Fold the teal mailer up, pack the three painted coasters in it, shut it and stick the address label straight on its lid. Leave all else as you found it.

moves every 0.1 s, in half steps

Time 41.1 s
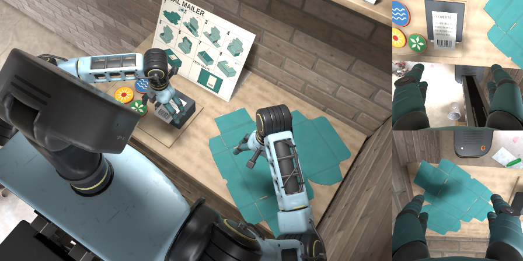C562 R541729348500600500416500554112t519434631i519566631m481566631r481434631e551697276 L468740399500600500584500446112t519566631i519434631m481434631r481566631e392683388

R500498498 L498498498
B499502495
B497508482
B494516465
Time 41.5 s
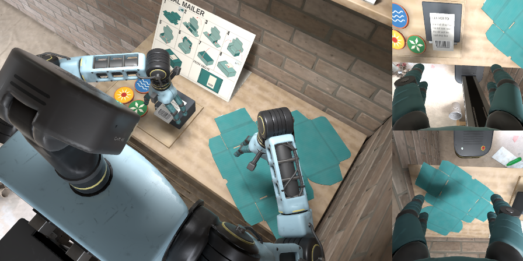C562 R541729346499600500418499557112t519434631i519566631m481566631r481434631e550697274 L470740399500600500582500443112t519566631i519434631m481434631r481566631e393683389

R494498498 L496500498 B492523449
B491528439
B490530434
B490529435
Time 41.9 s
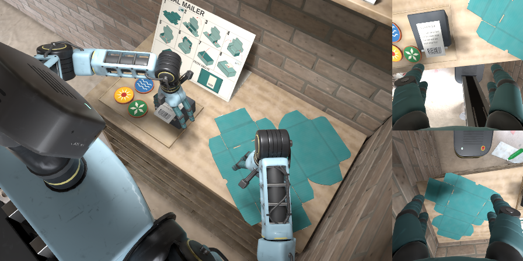C562 R538729331500600500429500571112t519434631i519566631m481566631r481434631e535697260 L477740396500600500570500429112t519566631i519434631m481434631r481566631e400683400

B491526442
B493521454
B496514469
B498506486
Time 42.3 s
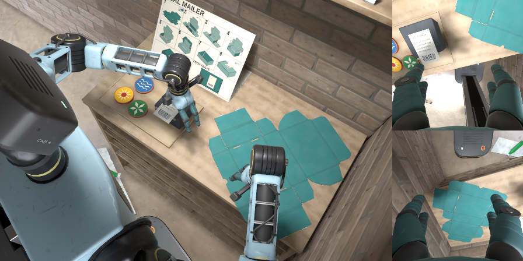C562 R534729323500600500438500579112t519434631i519566631m481566631r481434631e521697251 L483740395500600500561500421112t519566631i519434631m481434631r481566631e408683408

hold
hold
hold
hold
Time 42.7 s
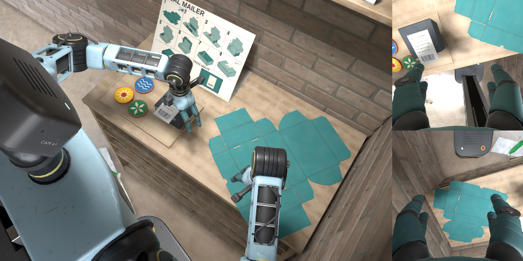C562 R535729322499600500438500579112t519434631i519566631m481566631r481434631e521697250 L483740394500600500561500421112t519566631i519434631m481434631r481566631e408683408

hold
hold
hold
hold
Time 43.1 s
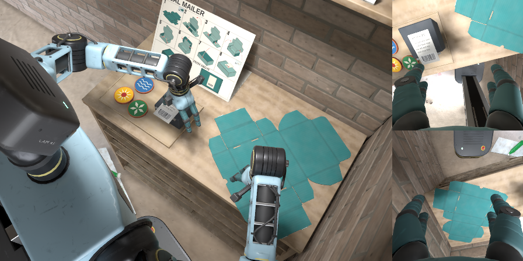C562 R535729322500600500438500579112t519434631i519566631m481566631r481434631e521697250 L483740394500600500561500421112t519566631i519434631m481434631r481566631e408683408

hold
L508498488494500496500
L529494463480500487500e510502498
L566482428457498473500e518504495
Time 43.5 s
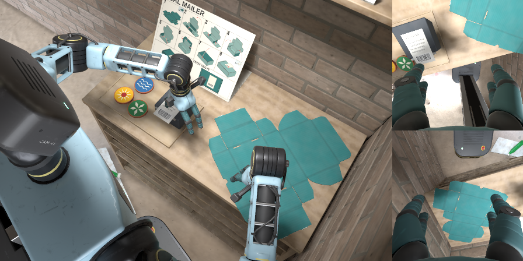C562 R535729322500600500438500579112t519434631i519566631m481566631r481434631e521697250 L486740391503600494561493421112t519566631i519434631m481434631r481566631e408683408

L607456391433492456500e526506493
L644416363408484441500e532508491
L672364359390470427500e536510489
L688310382377456422500e540510487
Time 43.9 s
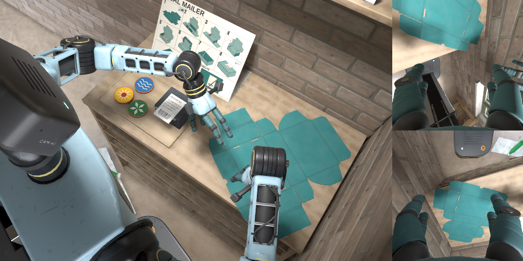C562 R535729322500600500438500579112t519434631i519566631m481566631r481434631e521697250 L510725368536578448557438446112t519566631i519434631m481434631r481566631e414684407

L692268432371440422500e542510485
L680256494372428430500e541510483
L656272553376422444500e539510481
L625310594389424460500e535510481
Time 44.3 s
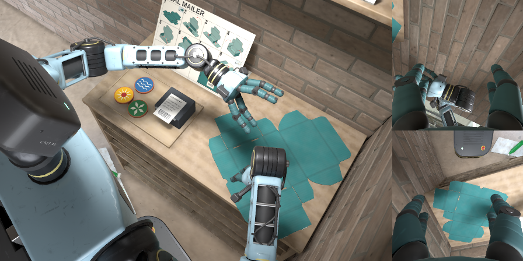C562 R535729322500600500438500579112t519434631i519566631m481566631r481434631e521697250 L541685366577513438533408523112t519566631i519434631m481434631r481566631e421685405

L591360607407432473500e529510481
L561410596429446484500e521510483
L534450565454464491500
L515478534
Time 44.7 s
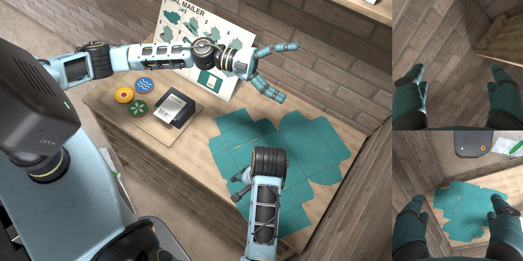C562 R535729322500600500438500579112t519434631i519566631m481566631r481434631e521697250 L552670381592486462514423562112t519566631i519434631m481434631r481566631e425686403

hold
hold
hold
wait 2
L496498498
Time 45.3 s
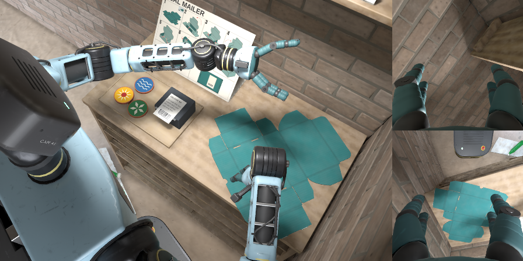C562 R535729322500600500438500579112t519434631i519566631m481566631r481434631e521697250 L552669382592485465512424564112t519566631i519434631m481434631r481566631e425686402

L494496498
hold
hold
L498498498
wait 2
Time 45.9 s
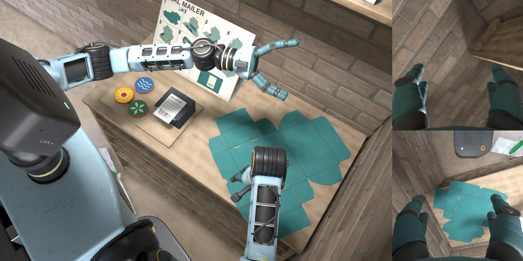C562 R535729322500600500438500579112t519434631i519566631m481566631r481434631e521697250 L552669381592485465512424564112t519566631i519434631m481434631r481566631e425686402

hold
L500496502498498500500
L506484514486492498500
L519468535468482499500e518498495
L534456561446472500500e528496491
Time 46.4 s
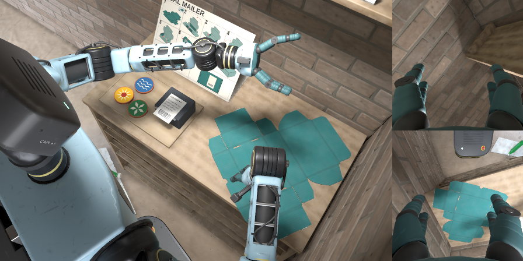C562 R535729322500600500438500579112t519434631i519566631m481566631r481434631e521697250 L554666385594481472508432573112t519566631i519434631m481434631r481566631e426686402

L547456587426462504500
L553474604406454513500e547492482
L555502608391452525500e555490478
L551544592381454540500e559486474
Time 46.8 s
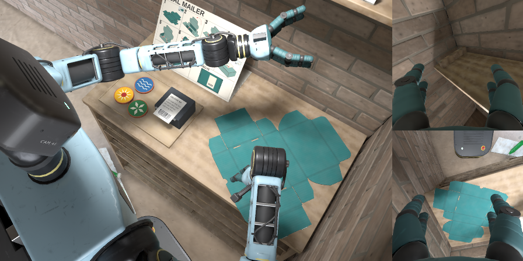C562 R535729322500600500438500579112t519434631i519566631m481566631r481434631e521697250 L564662403598483506490478597112t519566631i519434631m481434631r481566631e433685400

L540596567378458558500e557486472
L509656544382460578500e547492470
L473698523395466591500e531502475
L442706498409478595500e519506479
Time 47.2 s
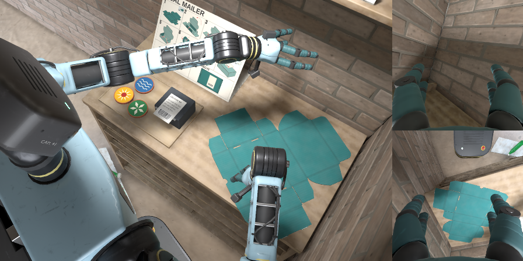C562 R535729322500600500438500579112t519434631i519566631m481566631r481434631e521697250 L565689412590536523465532588112t519566631i519434631m481434631r481566631e440684395

L427678476425488584500e513506484
L431632464442498568500e512502488
L447584466461502547500
L467544477479502527500
